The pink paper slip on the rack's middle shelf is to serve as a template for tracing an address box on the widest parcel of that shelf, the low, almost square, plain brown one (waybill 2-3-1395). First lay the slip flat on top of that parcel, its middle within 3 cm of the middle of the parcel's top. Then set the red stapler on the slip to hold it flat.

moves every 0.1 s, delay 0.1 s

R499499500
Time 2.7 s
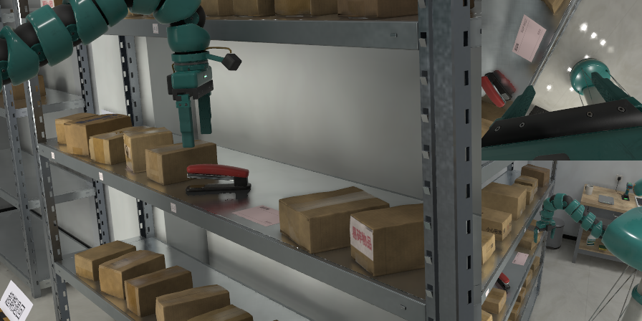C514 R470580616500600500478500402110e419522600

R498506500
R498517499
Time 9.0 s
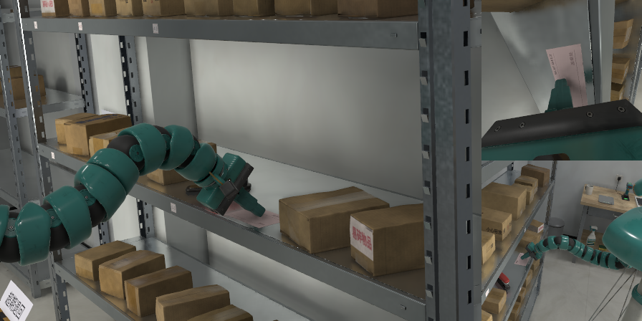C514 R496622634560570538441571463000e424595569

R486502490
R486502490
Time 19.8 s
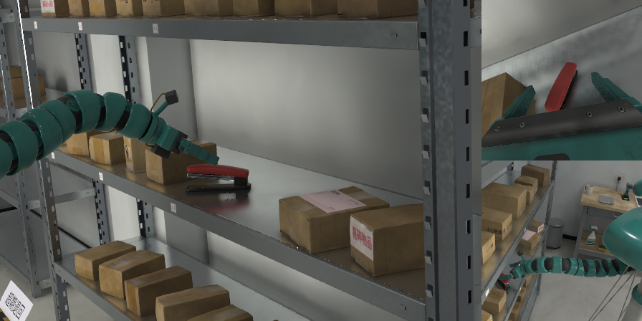C514 R470604690578554531537500407110e387576625

R500498500500500500500
R500499499
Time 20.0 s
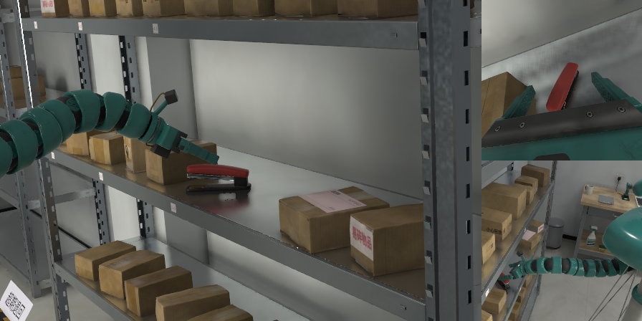C514 R470604691578554531538499407110e387575626

hold
hold
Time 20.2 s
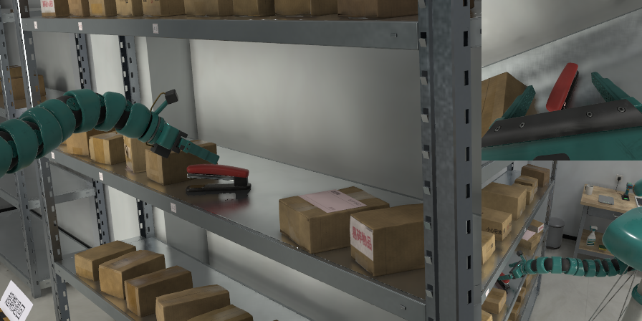C514 R470604691578554531538499407110e387575626

hold
hold
R499499499
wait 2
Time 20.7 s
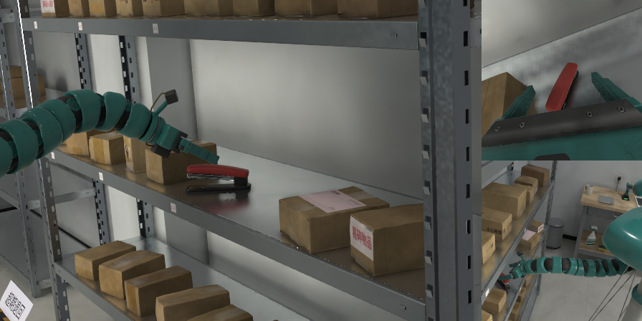C514 R470604691578554531538500407110e387575626

R500499499
hold
R501503500
R503510502
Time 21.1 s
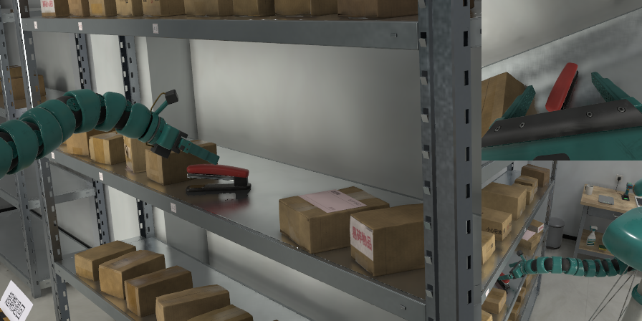C514 R470604690578554531538500407110e387575626

R505517503
R507521504
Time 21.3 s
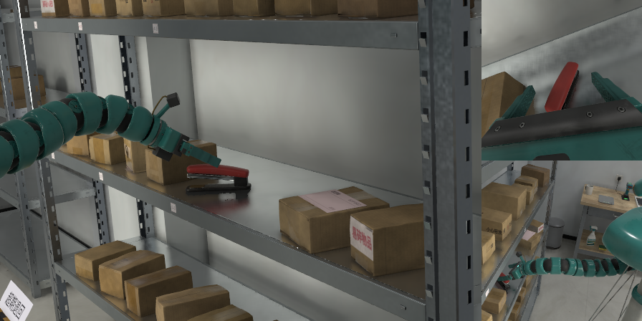C514 R471608691578554531538500407110e387576627

R508519504
R505516504
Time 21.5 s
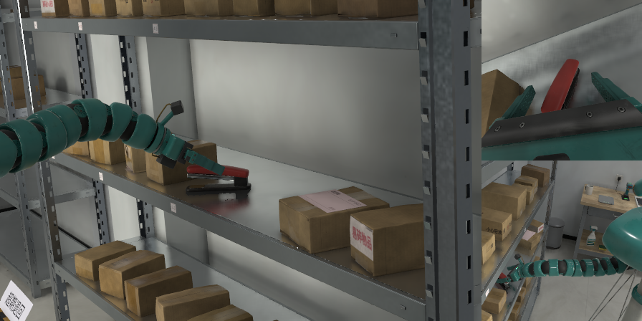C514 R473612693578554531537500407110e389576628

R503512500
R501504500
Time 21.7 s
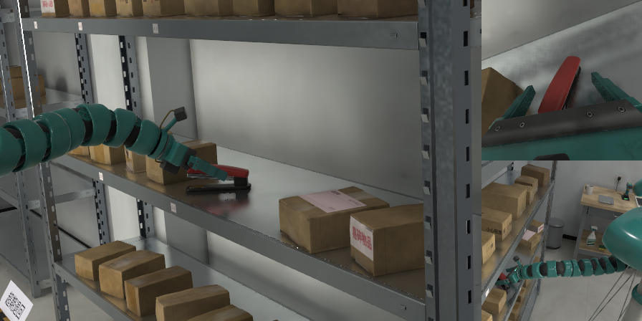C514 R474615693578554531537499407110e390577628

hold
hold
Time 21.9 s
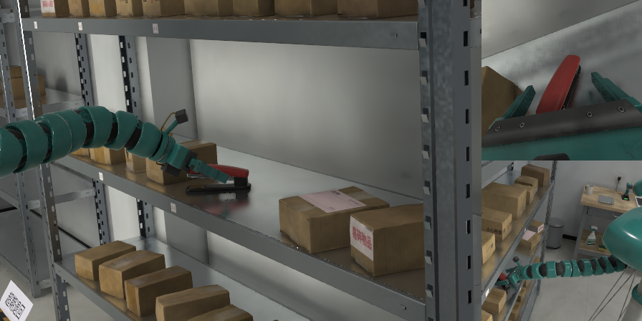C514 R474615693578554531537500407110e390577628

R499499500500500500460
R499499500500500500460
R499499500500500500460
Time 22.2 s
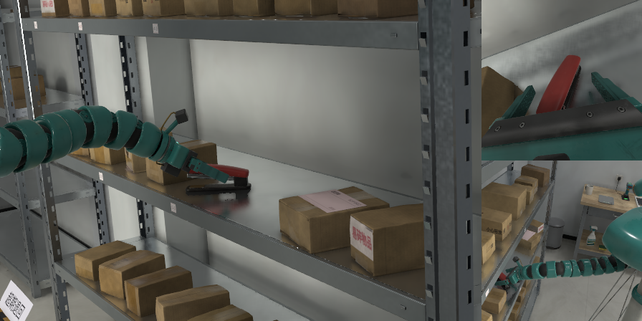C514 R474615693578554531537500407110e390577628

hold
R499499499500500500460
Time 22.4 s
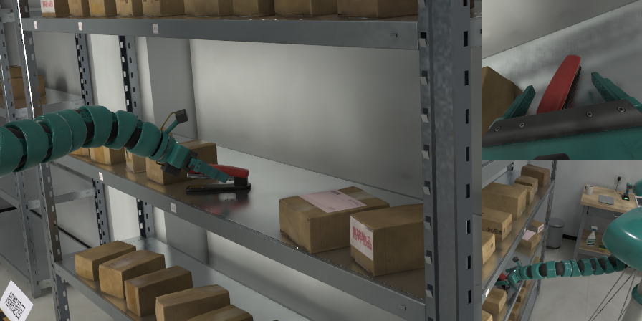C514 R474615693578554531537499407096e390577628

R499499499500500500460
R500499498500500500460
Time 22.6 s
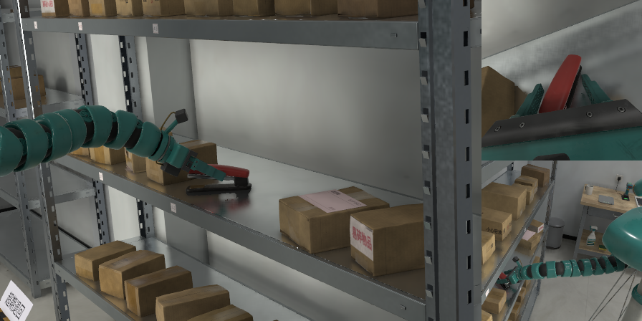C514 R474615693578554531538500407067e390577628

R500500499501500500460
R500499500501500500490
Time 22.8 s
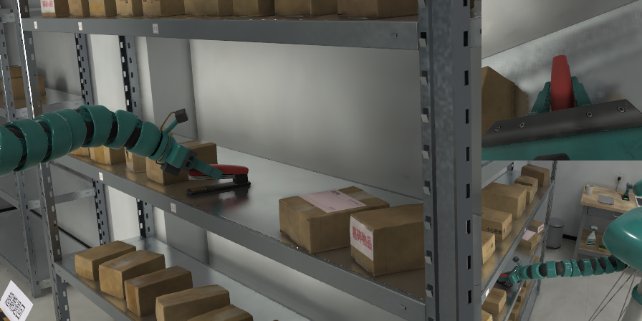C514 R474615693578554531537500407036e390577628

R500500500500500500490
R499500500500500500490
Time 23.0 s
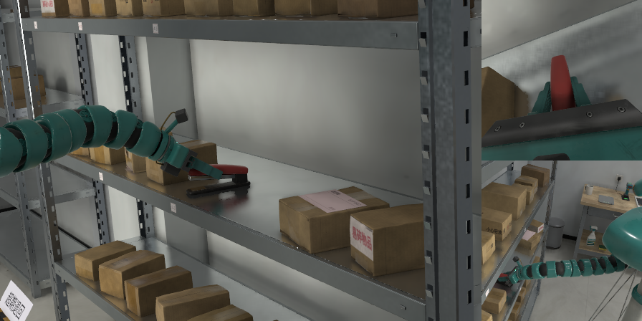C514 R474615693578555531537500407036e391577628

hold
hold
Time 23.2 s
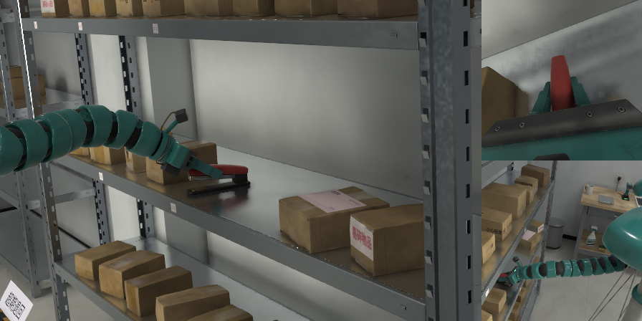C514 R474615693578554531537500407036e390577628

hold
hold
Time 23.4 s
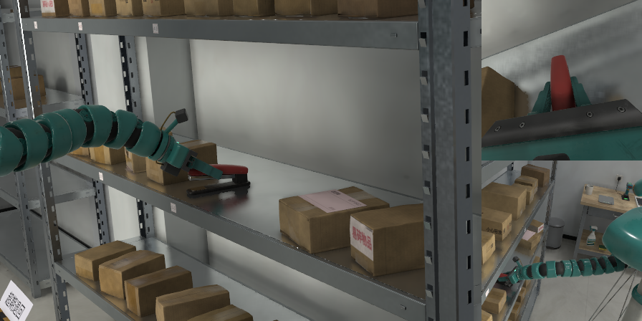C514 R474615693578554531537500407036e390577628

hold
R503492493500499500500e499494496
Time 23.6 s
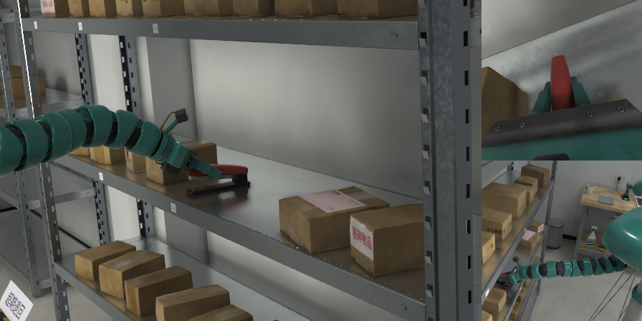C514 R474615693578555531537500407036e390577628

R508482487500498500500e500488493
R513469479500498499500e499478488
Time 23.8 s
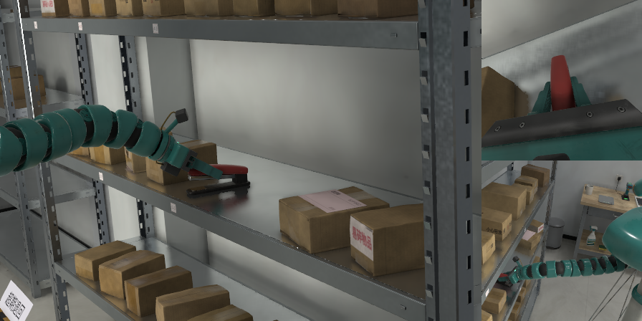C514 R475613692577555532538500408036e390574627

R515464475500497499500
R518464468500497499500
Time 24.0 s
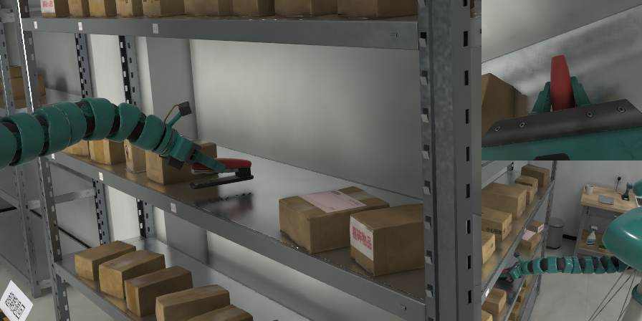C514 R478607687577555534540500408036e390568624

R520469464500496500500
R516480471500497500500
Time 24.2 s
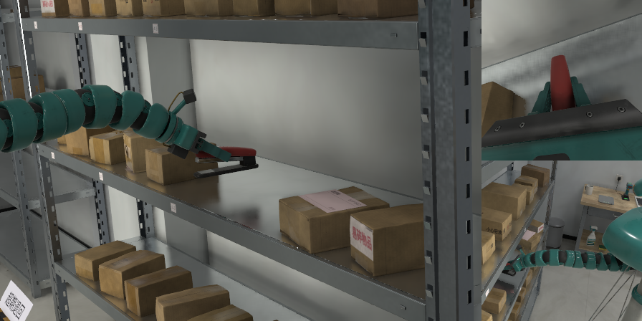C514 R480601682576554535542499409036e390564622

R509491482500498500500
R506496489
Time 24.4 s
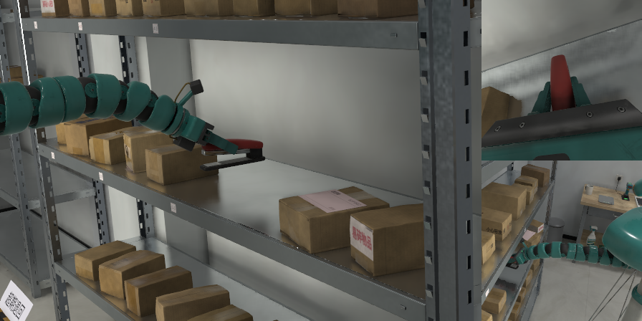C514 R484597675575555537545500411036e392556617

R506496490500499499500
R507495489501499499500
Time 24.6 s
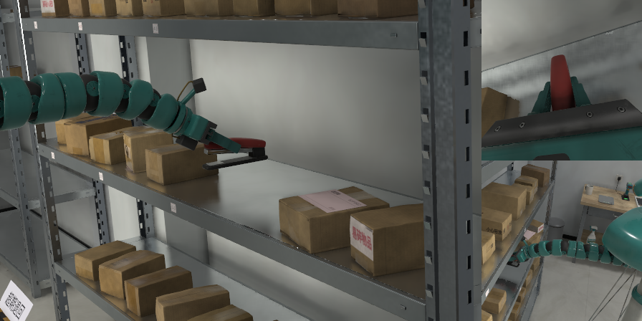C514 R485596673575555538545500411036e393555616

R508493488
R506495489500499500500e515555480
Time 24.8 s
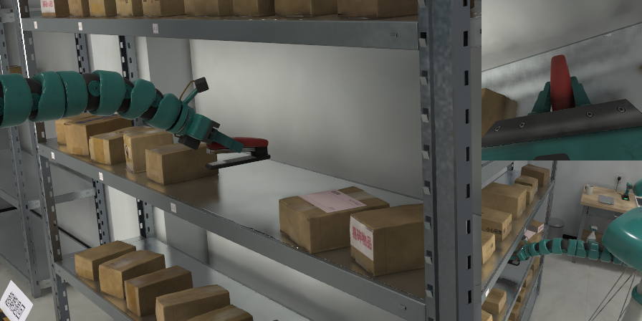C514 R487595670575554539546500411036e394556614

R503496493500497499500e519555477
R499500494e518543477
